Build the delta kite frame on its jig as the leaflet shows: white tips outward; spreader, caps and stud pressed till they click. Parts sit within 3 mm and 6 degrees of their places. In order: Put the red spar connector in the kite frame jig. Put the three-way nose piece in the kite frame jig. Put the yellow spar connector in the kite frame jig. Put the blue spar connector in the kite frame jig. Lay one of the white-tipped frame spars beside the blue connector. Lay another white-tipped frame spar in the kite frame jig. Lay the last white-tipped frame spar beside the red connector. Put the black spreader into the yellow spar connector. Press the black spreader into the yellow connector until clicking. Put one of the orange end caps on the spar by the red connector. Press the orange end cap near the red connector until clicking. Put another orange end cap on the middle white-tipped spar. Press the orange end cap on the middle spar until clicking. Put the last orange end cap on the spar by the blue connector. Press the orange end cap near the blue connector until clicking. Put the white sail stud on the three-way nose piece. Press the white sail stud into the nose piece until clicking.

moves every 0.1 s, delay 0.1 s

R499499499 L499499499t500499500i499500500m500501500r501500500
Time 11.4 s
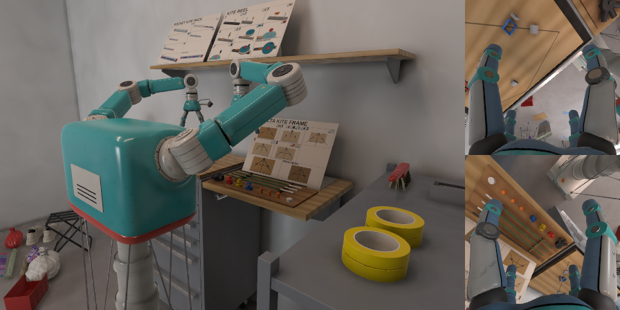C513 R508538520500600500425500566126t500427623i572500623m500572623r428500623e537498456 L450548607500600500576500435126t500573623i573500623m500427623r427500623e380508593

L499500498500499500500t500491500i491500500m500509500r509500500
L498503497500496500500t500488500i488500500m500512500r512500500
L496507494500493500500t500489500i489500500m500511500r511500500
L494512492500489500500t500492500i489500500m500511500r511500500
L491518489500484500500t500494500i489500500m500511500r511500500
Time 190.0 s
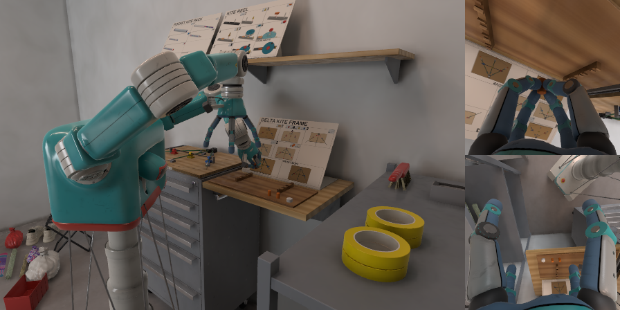C513 R500538450500600500501500600126t500427623i572500623m500572623r428500623e469499386 L522579547539578549431560459010t500510622i512500622m500487623r488500622e481511581

L486496553484489488500t500497499i496499498m500508496r505499498
L486496552483489488500
L486497552483489489500e444505555
L486497552483489489500e438507549
L487497552482489490500e433510543
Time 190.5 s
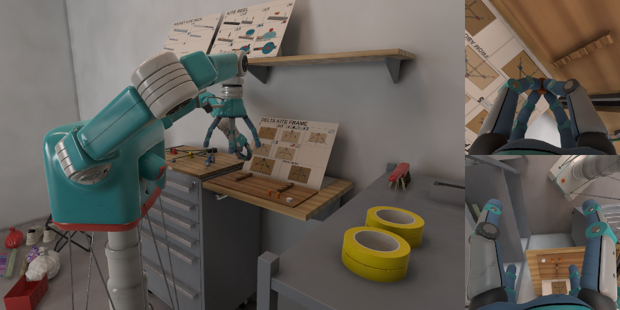C513 R499538450500600500501500600126t500427623i572500623m500572623r428500623e469499386 L515578575549581532456555429010t500511623i512500622m500487623r488500623e456512614

L487498552481489491500
L487499552481489492500
L487499552481489493500
L487499553481489493500
L486500553481489494500
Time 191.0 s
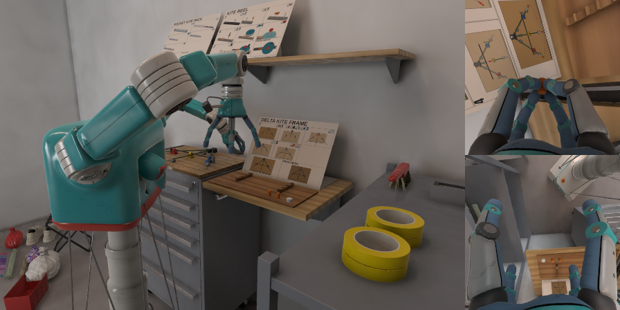C513 R499538450500600500501500600126t500427623i572500623m500572623r428500623e469499386 L508578603557581514481530407010t500511623i512500622m500487623r488500623e419518630

L486500552480490495500
L488501551480490495500e465509498
L488502552480490496500e474509498
L488502552479490497500e483509499
L487502552479490498500e490509500
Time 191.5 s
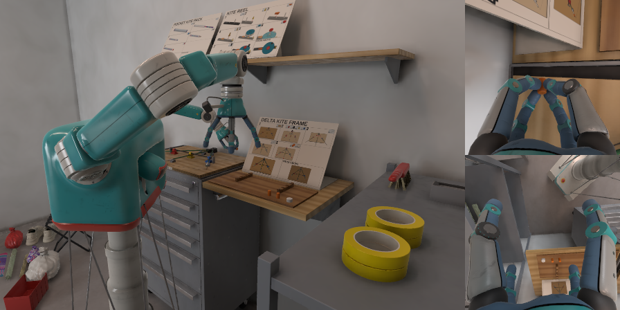C513 R499538450500600500501500600126t500427623i572500623m500572623r428500623e469499386 L501579632564577496501494400010t500511623i512500622m500487623r488500623e397523630

L487504550479491499500e499511502
L488505548480492499500
L490505543482492500500
L491504535485494501500
L493503528488495500500e520494502
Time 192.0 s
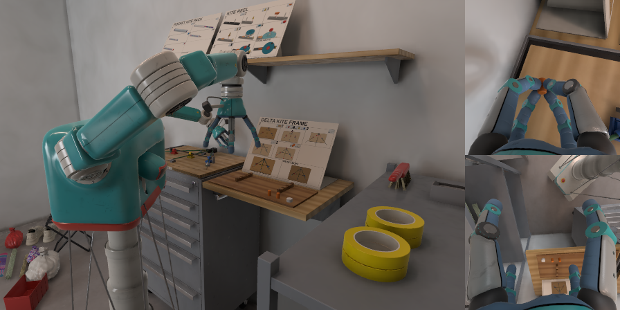C513 R499538450500600500502500600126t500427623i572500623m500572623r428500623e469498386 L494582657567571479517458411010t500511623i512500622m500487623r488500623e397527631

L495501519492496500500t500496498i496499499m499508496r506499497e517491501
L497501512496497500500
L499499506
hold
L500498500500500500500
